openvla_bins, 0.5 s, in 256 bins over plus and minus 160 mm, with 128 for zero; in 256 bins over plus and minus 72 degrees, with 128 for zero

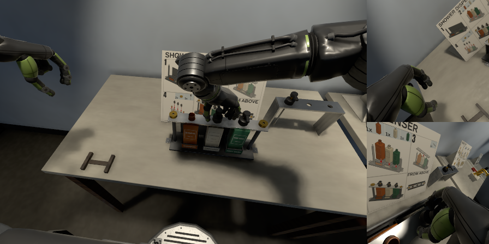R 110 -23 528, 1 65 76, 91 -33 27, 50, tips 15 14 124, 21 79 126, 4 79 125, -13 79 121, -27 81 109. L -329 -95 419, 0 64 77, -29 74 -61, 33, tips 15 -23 125, 23 -71 125, 7 -71 125, -10 -40 66, -21 -39 59. Base. Head 7 50. Camera 570, 0 -64 -77

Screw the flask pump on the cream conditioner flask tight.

128 130 126 127 59 46 132 128 128 128 128 128 128 128 128 128 128 128 128 128 128 128 128 128 128 128 128 128 87 128 128 128 128 128 128 128 128 128 128 128 128 128 128 128 128 128 128 128 128
